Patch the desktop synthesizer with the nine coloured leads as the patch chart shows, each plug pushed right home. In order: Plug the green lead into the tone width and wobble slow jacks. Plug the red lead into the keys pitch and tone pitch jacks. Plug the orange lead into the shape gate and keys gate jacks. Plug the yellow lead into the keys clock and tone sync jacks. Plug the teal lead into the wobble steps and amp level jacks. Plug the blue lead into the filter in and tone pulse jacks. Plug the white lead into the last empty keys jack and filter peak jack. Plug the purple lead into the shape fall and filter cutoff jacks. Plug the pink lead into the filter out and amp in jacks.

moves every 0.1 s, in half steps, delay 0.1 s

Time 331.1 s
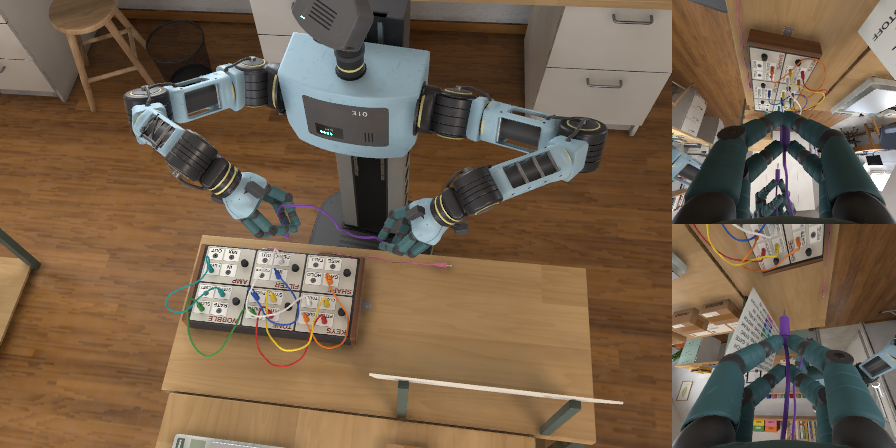C561 R459749389563574478536497593001t519493631i519510632m481507631r481495631e386746456 L507774389433574497504499400000t519504631i519493631m481492630r481511631e602759434

R483424539 L417602541500518500500
R488430540501494499500 L410596542500516500500
R492438539 L400584544500514500500
R492446539501496499500 L395572547500512500500e432474438
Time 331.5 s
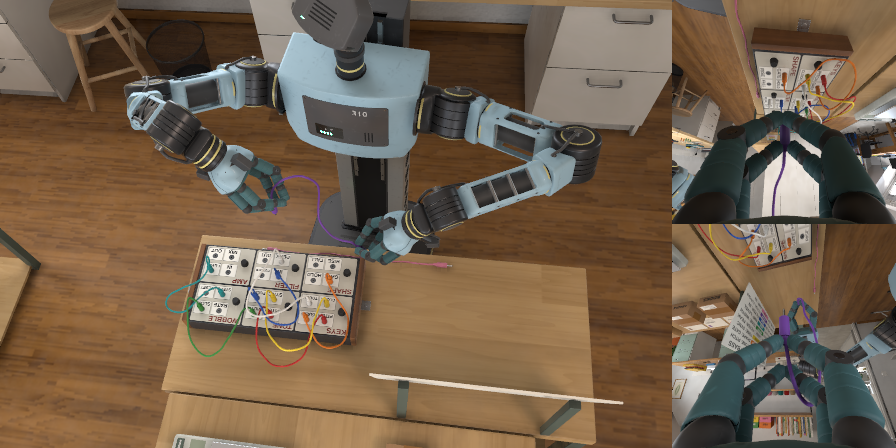C561 R456737395564574480532497595001t519493631i519510632m481507631r481495631e388741458 L494792396433574504494500400000t519504631i519493631m481492630r481511631e598760428

R495458536500496500500 L395556547500510500500
R496470534 L400540544
R499482528 L417524538499504501500
R501490523 L435512530
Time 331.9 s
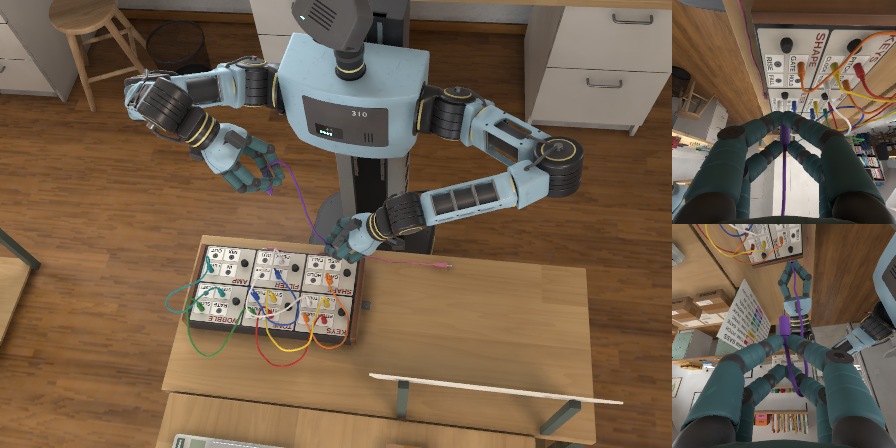C561 R455729401565574482530497595001t519493631i519510632m481507631r481495631e389739460 L475803404434575509487500401000t519504631i519493631m481492630r481511631e584754417

R502494515e499494507 L458504519
hold
hold
hold
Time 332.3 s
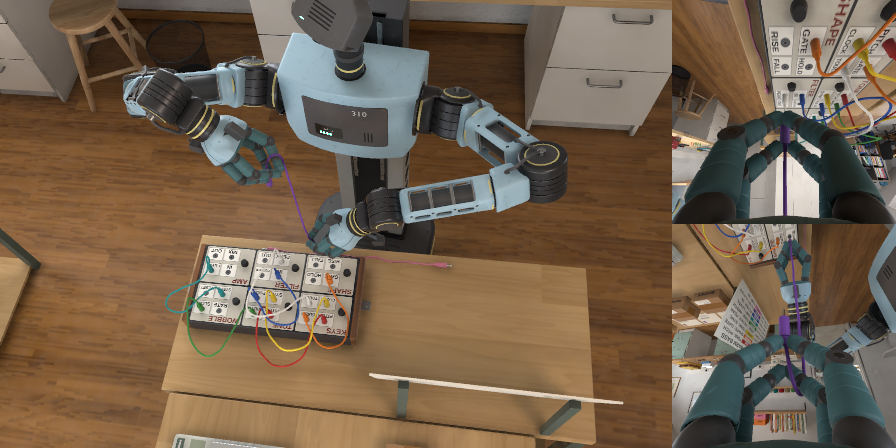C561 R455728403565574482530497595001t519493631i519510632m481507631r481495631e388738461 L469804407434574509487500401000t519504631i519493631m481492630r481511631e580753415

hold
Lt500493497i500511495m500509496r500490496
Lt500505499i500499498m500498499r500500498
Lt500517500i500486500m500486501r500511500
